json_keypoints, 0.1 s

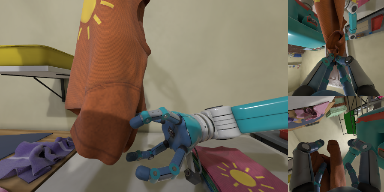R 342 30 205, -43 90 -3, -44 -18 88, 76, tips 0 -45 123, 44 0 123, 0 45 123, -45 0 123. L 406 81 621, -40 -65 -64, 87 -6 -49, 0, tips 0 4 122, 8 0 127, 0 -10 125, -7 0 128. Base. Head 3 6. Camera 169 5 300, 99 5 -10, 5 -100 0
{"right": {"points": [393.1, -78.8, 208.0, 362.6, 38.3, 162.5, 320.7, 20.8, 247.3], "thumb": [0.0, -44.8, 122.8], "index": [44.5, 0.0, 122.9], "middle": [0.0, 44.9, 123.2], "ring": [-44.5, 0.0, 122.8]}, "left": {"points": [454.4, 159.4, 697.9, 415.3, 80.6, 615.6, 397.5, 81.7, 625.5], "thumb": [0.0, 3.5, 122.2], "index": [7.9, 0.0, 127.3], "middle": [0.0, -10.2, 125.3], "ring": [-6.5, 0.0, 127.5]}, "base": [0.0, 0.0, 0.000], "head": [0.052, 0.100]}

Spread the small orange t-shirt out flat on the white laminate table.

{"right": {"points": [386.3, -67.2, 207.8, 356.2, 49.9, 161.8, 313.8, 32.4, 247.2], "thumb": [0.0, -45.5, 123.0], "index": [44.8, 0.0, 122.9], "middle": [0.0, 45.5, 122.5], "ring": [-44.9, 0.0, 122.9]}, "left": {"points": [454.3, 159.2, 698.0, 415.0, 80.4, 615.8, 397.5, 81.6, 625.5], "thumb": [0.0, -21.1, 102.3], "index": [-36.6, 0.0, 85.3], "middle": [0.0, 31.1, 86.6], "ring": [38.6, 0.0, 84.9]}, "head": [0.052, 0.102]}
